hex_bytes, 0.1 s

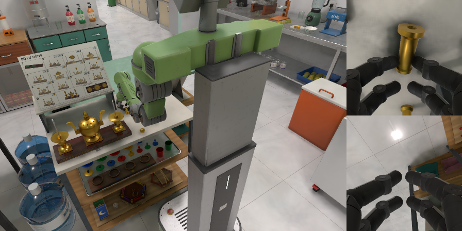R 323 763 1347, -3 97 24, -99 0 -11, 3, tips 19 -10 146, 18 10 146, -18 10 147, -18 -10 147. L -342 877 1248, -12 96 23, -89 0 -46, 14, tips 19 16 146, 18 -14 145, -18 -12 145, -18 12 145. Base. Camera 901, -2 61 79, 100 3 0

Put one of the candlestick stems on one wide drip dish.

800800800800800800F8B80080080080080080080080080080080080080C8057D6800800800E9C800800800800800800800800800800800800800800800
